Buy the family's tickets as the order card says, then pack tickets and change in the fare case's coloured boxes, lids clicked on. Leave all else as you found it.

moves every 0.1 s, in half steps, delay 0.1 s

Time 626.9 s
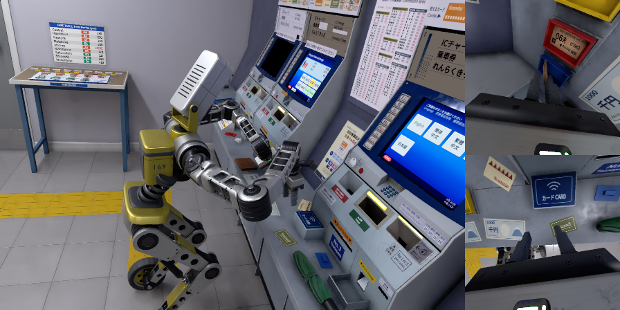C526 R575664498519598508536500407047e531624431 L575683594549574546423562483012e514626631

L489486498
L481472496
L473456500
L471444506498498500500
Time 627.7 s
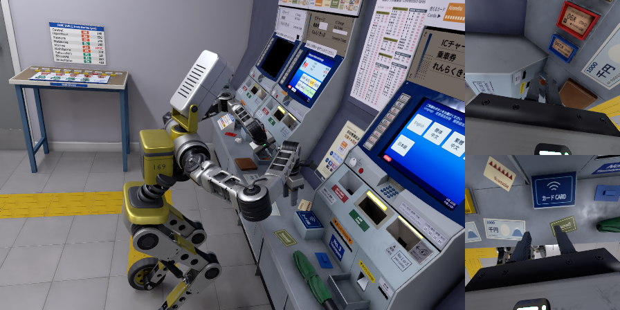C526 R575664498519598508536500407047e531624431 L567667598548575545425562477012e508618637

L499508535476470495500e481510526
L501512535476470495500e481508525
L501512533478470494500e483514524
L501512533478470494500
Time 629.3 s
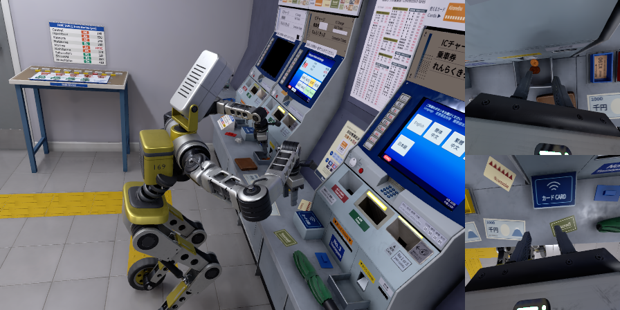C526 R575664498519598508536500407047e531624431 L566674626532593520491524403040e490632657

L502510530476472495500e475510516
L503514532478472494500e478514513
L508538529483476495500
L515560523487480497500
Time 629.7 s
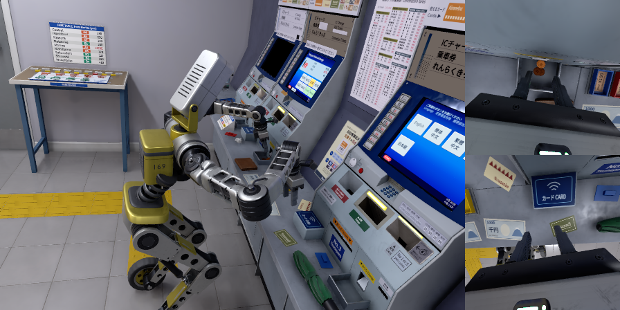C526 R574664498519598508536500407047e531623431 L567678634533594510515505401040e485634660

L515562513491490498500
L511550506
L506526501
hold
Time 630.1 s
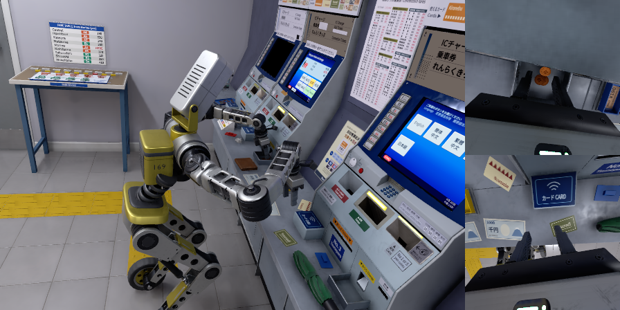C526 R575664498519598508536500407047e531624431 L570690637533594507521500402040e485640660

hold
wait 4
L500508500
L500516498
L500518498
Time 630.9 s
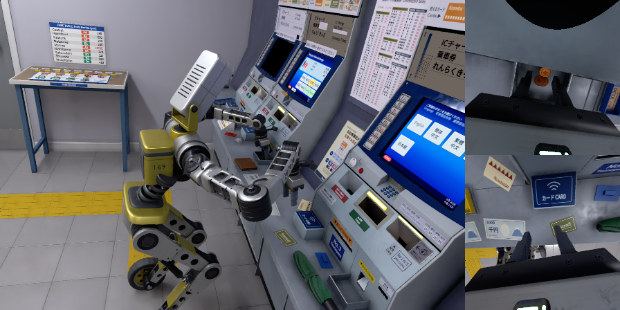C526 R575664498519598508536500407047e531624431 L570690636533594507521500402040e485641660

L500512498
L500506500
hold
L500502500500500500497
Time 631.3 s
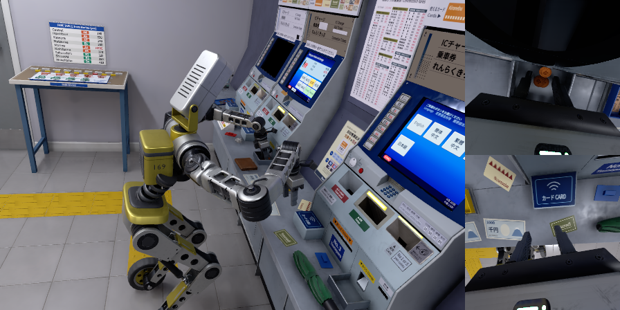C526 R575664498519598508536500407047e531624431 L570693636533594507521500402040e485642660

hold
L500502500500500500497
hold
L500502500500500500497
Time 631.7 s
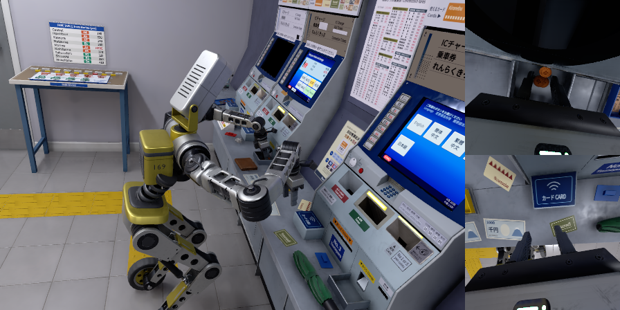C526 R575664498519598508536500407047e531624431 L570693636533594507521500402034e485642660

hold
L500502500500500500497
hold
L500502500500500500497
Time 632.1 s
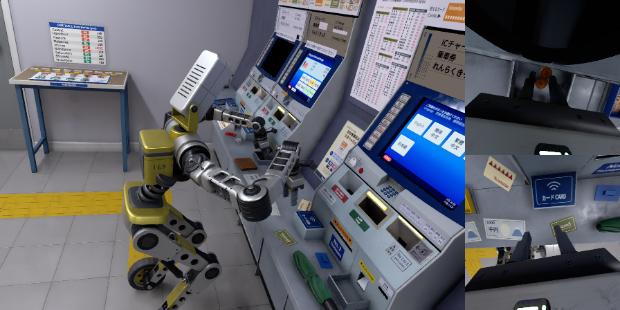C526 R575664498519598508536500407047e531624431 L570693636534594507521500402027e485642660

hold
L500502500500500500497
hold
L500502502500500500497
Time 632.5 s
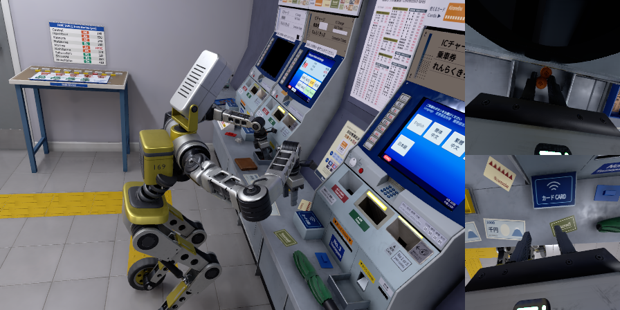C526 R575664498519598508536500407047e531624431 L570693636534594507521500402023e485642660

hold
hold
hold
L494494499
L487480499
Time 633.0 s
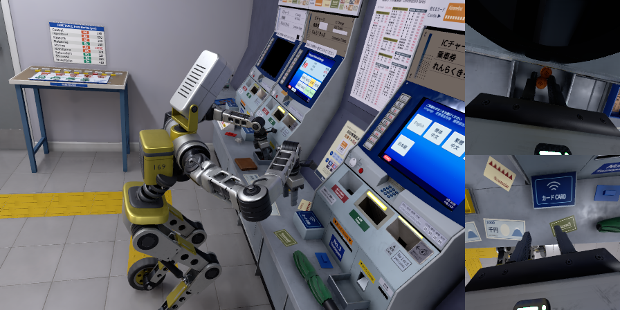C526 R575664498519598508536500407047e531624431 L570693636534594507521500402022e485642660

L487446497
L488422490500502500500
L496436470500516500500e506470499
L504468450500530500500e519482492
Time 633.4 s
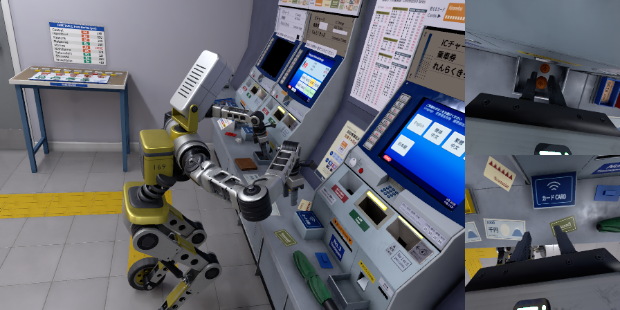C526 R575664498519598508536500407047e531624431 L567685636534594507521500402022e483638661

L511488438500536500500e524494489
L515494436500538500500e530500486
L517496437500538500500e529502484
L515498437498538500500e531502483
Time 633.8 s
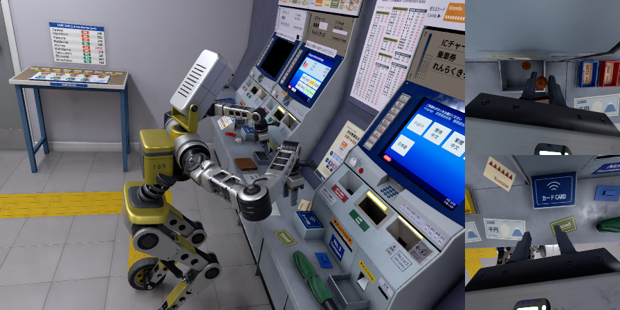C526 R575664498519598508536500407047e531623431 L568678625535594500499500400022e488636659

L515498437498538500500e531502481
L515498437500538500500e532502479
L513498438500538500500e534502476
L513498438500538500500e532502477
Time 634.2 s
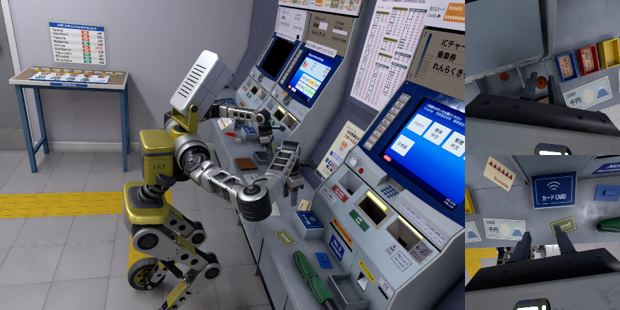C526 R575664498519598508536500407047e531624431 L572678611533594490471500404022e494636655

L513498438500538498500e533500473
L513498438500538498500e533500473
L513498438500536500500
L513498438500536500500
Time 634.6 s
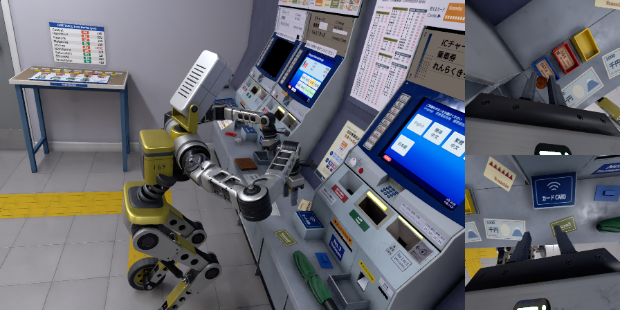C526 R575664498519598508536500407047e531624431 L575677597529594481445500417022e501637649

L511498438500538500500
L512498440500538500500
L513498438500538500500
L513498438500538500500
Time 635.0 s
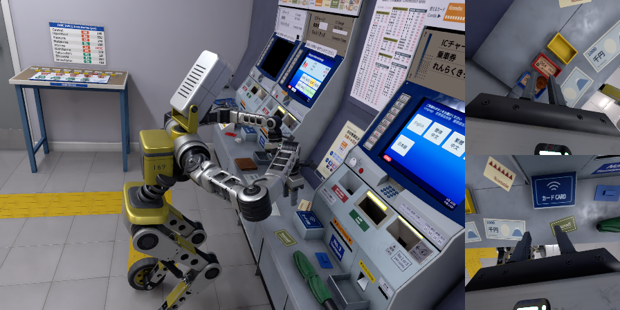C526 R575664498519598508536500407047e531624431 L578677582521594473421500438022e509637640

L511498438500536498500
L512500440500536498500
L510514443500536500500
L510530449500532500500
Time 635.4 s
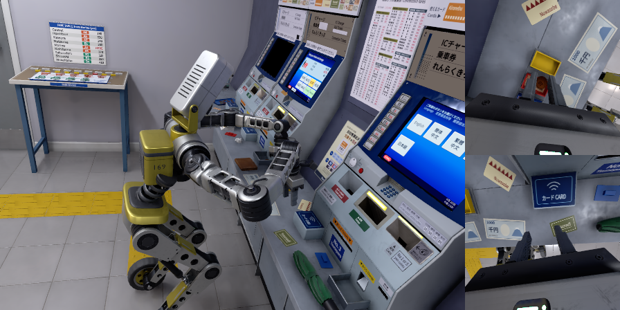C526 R575664498519598508536500407047e531624431 L580676569513594468407500463022e516638629

L507542468500520500500e510514471
L504542489
L500528500500502500500
L500510500
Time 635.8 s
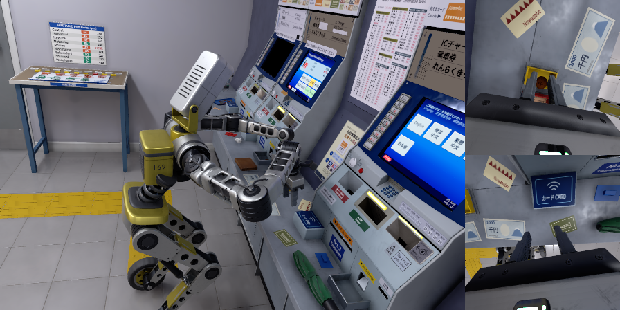C526 R575664498519598508536500407047e531624431 L582683562508594466402500478022e519641622

hold
hold
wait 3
L500510500
L500522500
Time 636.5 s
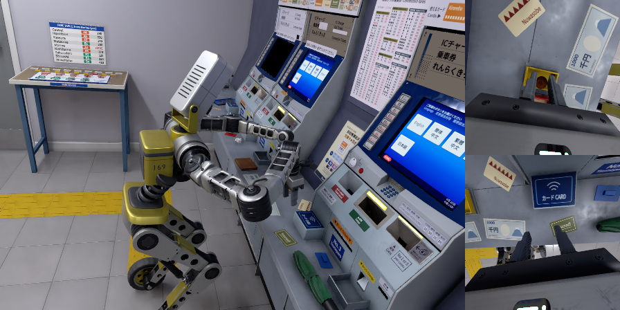C526 R575664498519598508536500407047e531624431 L582685561507594466402500479022e519641622

L500528500
L500526500
L500516500
L500506500
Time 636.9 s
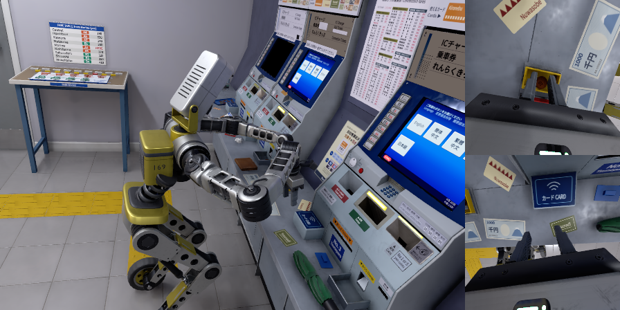C526 R575664498519598508536500407047e531624431 L582691561507594466402500478022e519644622

hold
hold
L500500500500500500505
hold
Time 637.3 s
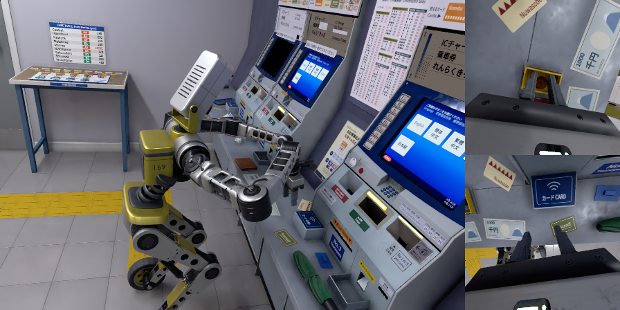C526 R575664498519598508536500407047e531624431 L582691561507594466402500478023e519645622

L500496500
L500480500
L500458502
L494438511500492498500
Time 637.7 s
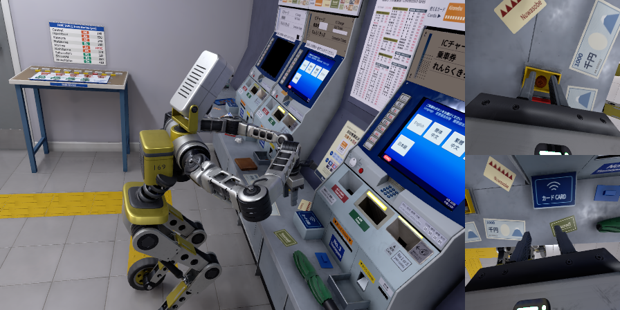C526 R575664498519598508536500407047e531624431 L582688562507594466402500478027e519644622

L489432525498482498500
L484456542498472498500e476478552
L478484552498466498497e465490565
L477498556497464496500e461500566
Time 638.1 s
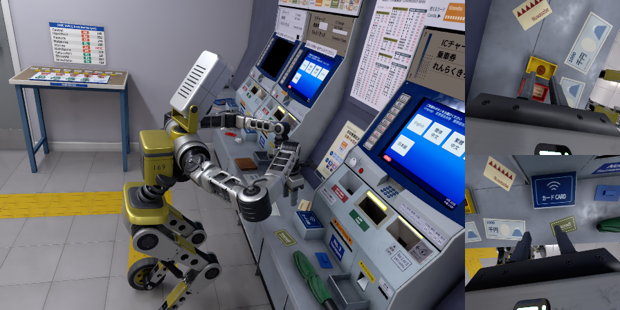C526 R575664498519598508536500407047e531624431 L579677568514593467407501463027e516638629

L475500556497464496497e458500562
L475502554497464496500
L477498554497462496497
L477500556498462498500
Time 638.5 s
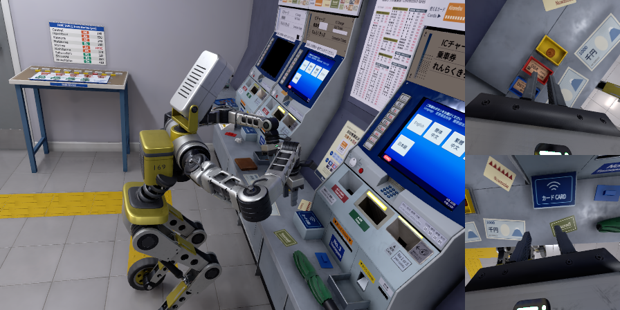C526 R575664498519598508536500407047e531624431 L574677580526592470421503439018e507638642

L479500557498464498497
L482500559499464496500
L486500558499462496497
L488500560497462496500
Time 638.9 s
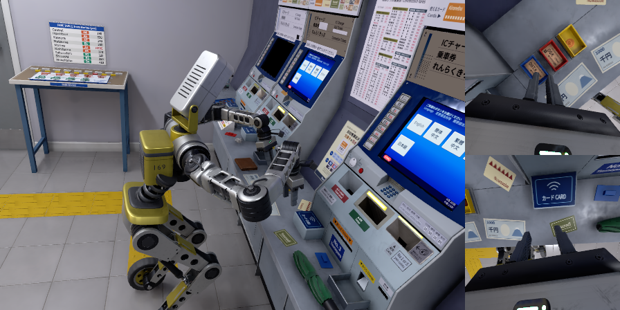C526 R575664498519598508536500407047e531624431 L570677593536591478441504419012e498638652

L492498561497464496497
L495498562497464496500
L499500564497464496497
L501500563498464498500e469492519
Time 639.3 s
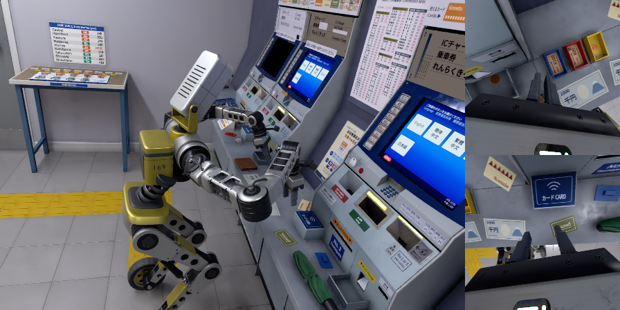C526 R575664498519598508536500407047e531624431 L568677605543589486462503407009e490639658

L501500563500462498497
L501498565499462496500
L501500565497464496500
L501500565497464496500
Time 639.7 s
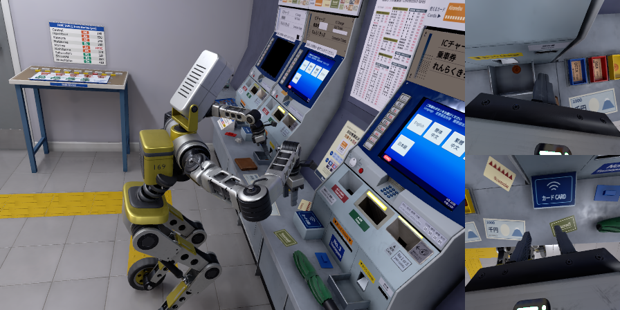C526 R575664498519598508536500407047e531624431 L568677619547588497490502401000e484638661

L503504563499464496500
L507528554499468496500
L511554545498476498500
L514558526500488500500
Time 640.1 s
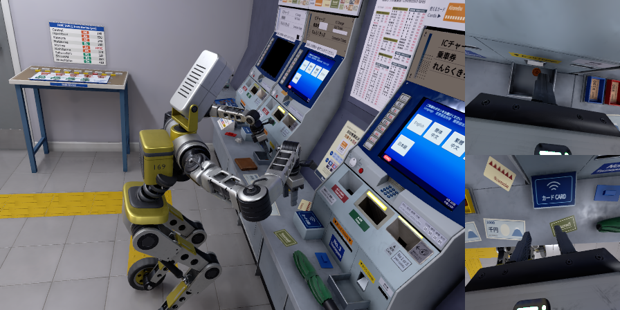C526 R575664498519598508536500407047e531624431 L570681633549587509518500402000e480639663

L512548508
L506526501500500498500
L502508502
L500500500500500500500
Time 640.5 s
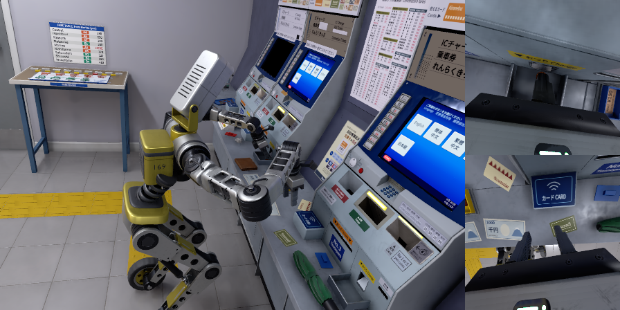C526 R575664498519598508536500407047e531624431 L572689635549586510521500402000e481644662

hold
hold
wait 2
L500502500499500504500
L502506500498500509500
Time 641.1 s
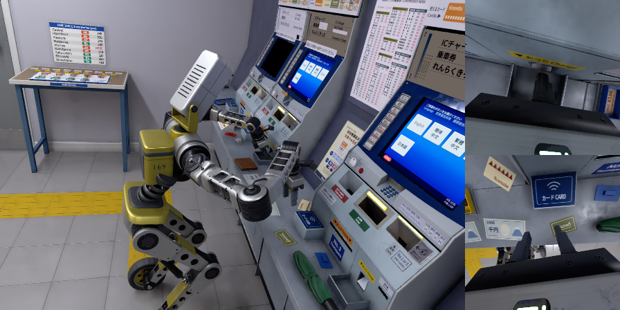C526 R575664498519598508536500407047e531624431 L572689635549587511521500402000e481644662

L504510501497500513500
L504510501497500515500
L502510500
L500512500499500504500e507496496
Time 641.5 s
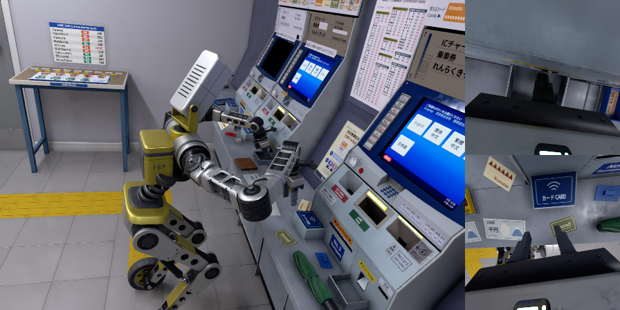C526 R575664498519598508536500407047e531624431 L572691636541591509521500402000e484644661

L492510502499500506500
L486504503498500509500
L481504506497500513500
L477504509497500515500
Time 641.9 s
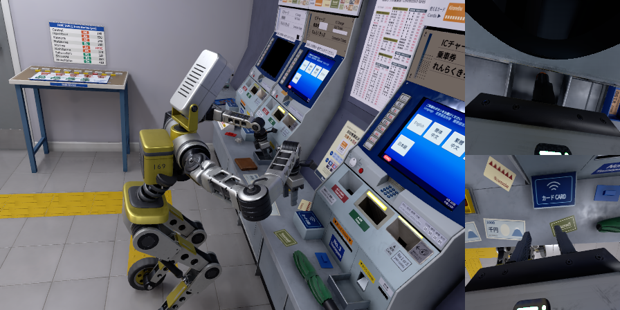C526 R575664498519598508536500407047e531623431 L572692635538592508521500402000e485643660

L475504509497500517500
L473504510497500517500
L477504507497500515500
L483502506496500511528
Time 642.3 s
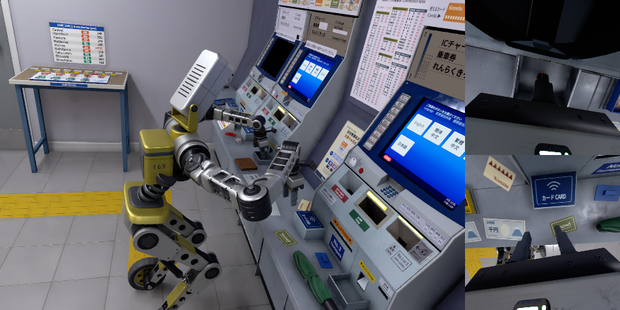C526 R575664498519598508536500407047e531623431 L567693637527596506521500402000e485642660

L492496502497500507500
L500490500
L510486500
L514490499
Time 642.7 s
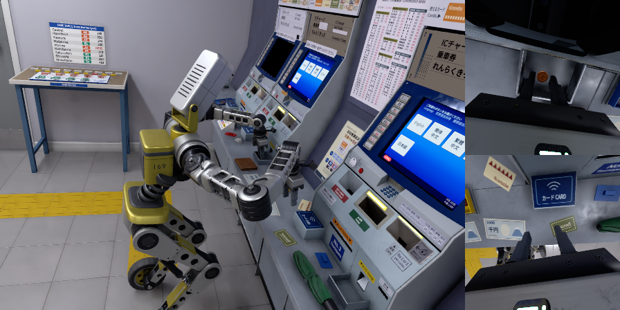C526 R575664498519598508536500407047e531623431 L564692638520598504521499402028e485641660

L510494500
L504498499
hold
hold
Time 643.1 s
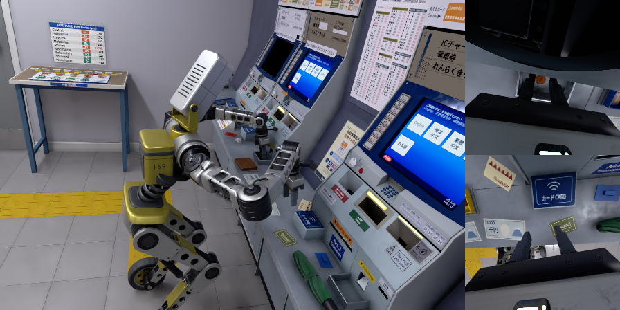C526 R575664498519598508536500407047e531623431 L566690638520598504521500402028e487641659

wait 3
L500506502
L501512504
L501514504
L500512502
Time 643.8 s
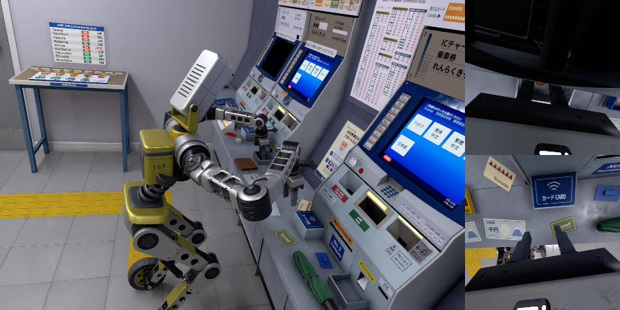C526 R575664498519598508536500407047e531623431 L566692638520598504521500402028e487641659

hold
hold
L500502500500500500497
hold
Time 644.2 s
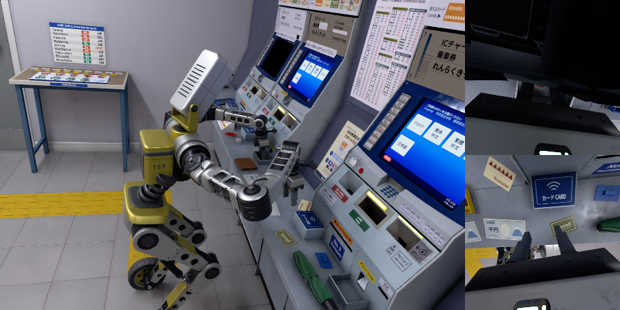C526 R575664498519598508536500407047e531623431 L566693638521598504521500402026e487642659

L500502500500500500497
hold
L500502500500500500497
hold
hold
L500502500500500500496
L500502500500500500509
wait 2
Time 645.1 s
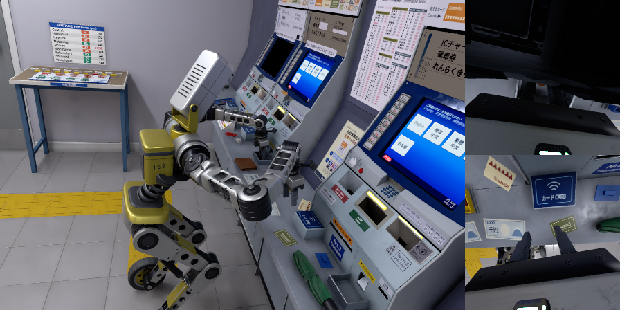C526 R575664498519598508536500407047e531623431 L566693638521598504521500402022e486642659

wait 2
L498482498
L495460497
L487434488500504500500
L482426475500512500500e497466505
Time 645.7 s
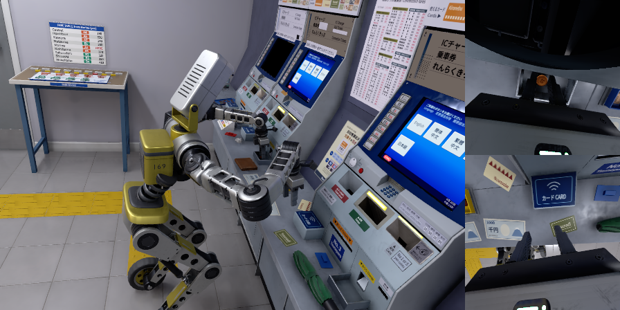C526 R575664498519598508536500407047e531623431 L566689638521598504521500402022e486641660

L493448458500524500500e505474497
L509480445500532502500e522490487
L517496437500536502500e529498482
L519498437500538500500e534500478
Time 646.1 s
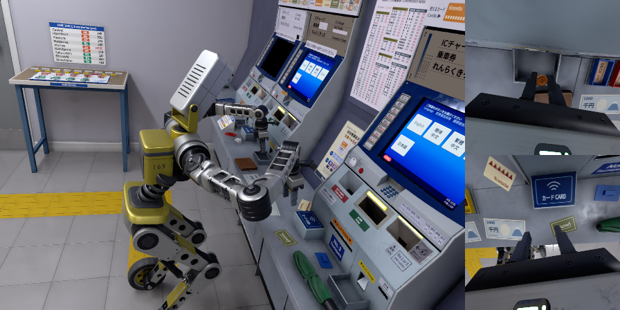C526 R575664498519598508536500407047e531623431 L564679630521598501505500400022e488636659

L517498437500538498500e530498479
L517498435498536498500
L517498435498538500500
L517498437500538500500
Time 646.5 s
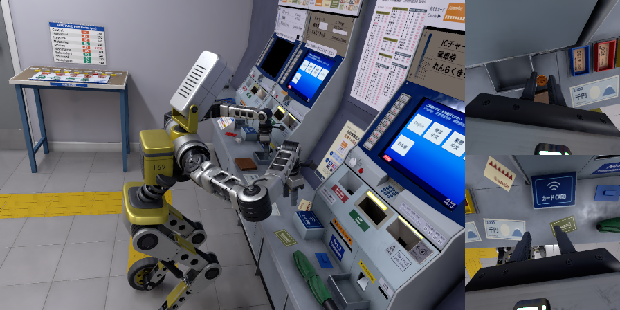C526 R575664498519598508536500407047e531624431 L568678618521598496481500402022e495635654

L515498437500536500500
L515496437500536500500
L517496437500538500500
L517498437500538498500
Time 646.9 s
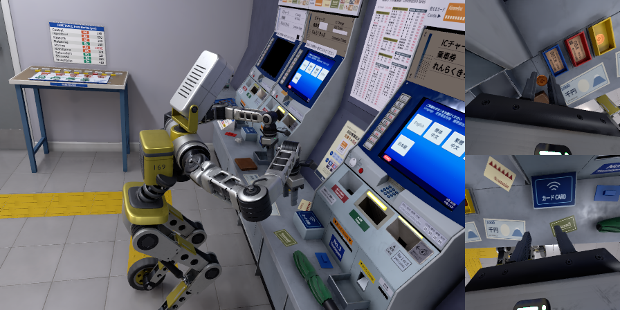C526 R575664498519598508536500407047e531624431 L571677602518598490451500413022e502636647

L515498437500536498500
L516496439500536500500
L515496437500538500500
L517498437500538498500e531494455
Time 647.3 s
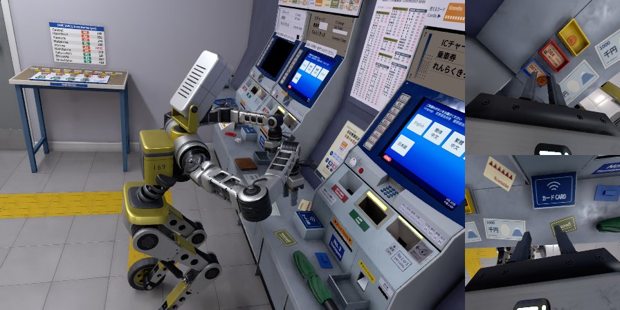C526 R575664498519598508536500407047e531624431 L575677588514598485429500430022e510636639

Re498494498 L515498437500536500500e529490453
L516498439500536500500
L516498439500538500500
L516498439500536498500
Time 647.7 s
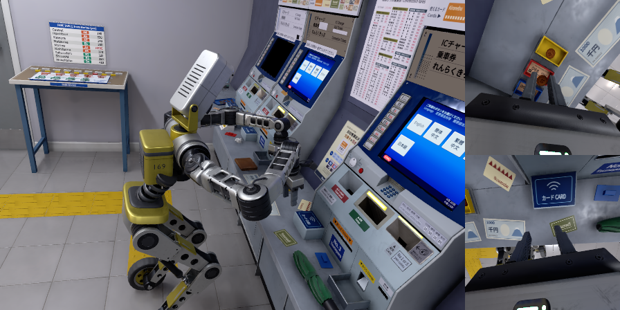C526 R575664498519598508536500407047e531623431 L578676575510598481412500453022e516635628

L515518444500532498500
L512540452500528500500
L506554472500518500500
L502554491
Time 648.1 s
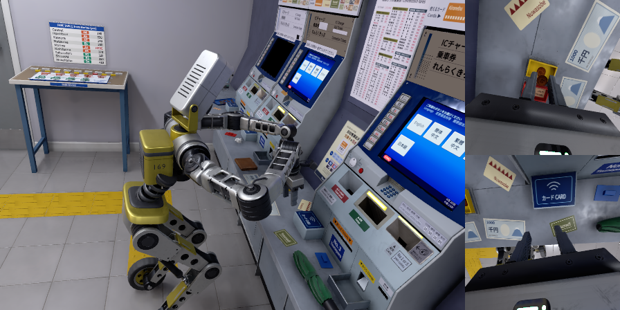C526 R575664498519598508536500407047e531623431 L581680563505598479403500476022e521636616

L500548502
L500536502
L500518500
hold
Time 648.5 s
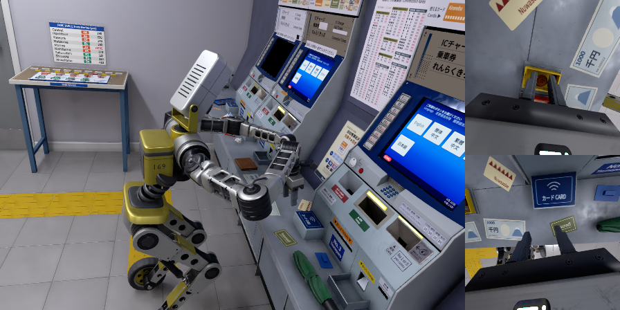C526 R575664498519598508536500407047e531623431 L582690562505598479402500479022e521642616

hold
L500500500500500500510
L500500500500500500505
L500496500
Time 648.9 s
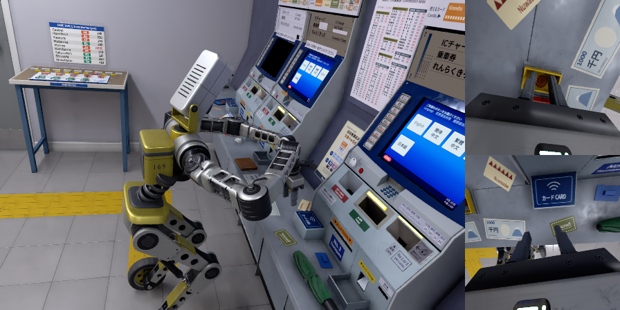C526 R575664498519598508536500407047e531623431 L582691561505598479402500479025e521642616

L500480500
L499458504
L490440522500496502500e496462521
L483432545500490502500
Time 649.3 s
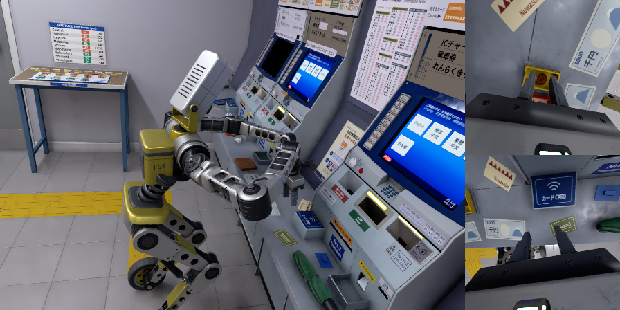C526 R575664498519598508536500407047e531623431 L581687562505598479402500479027e521640616

L471454574502486502500
L463484594503482504497
L458500603503480505500
L458502603503480504500
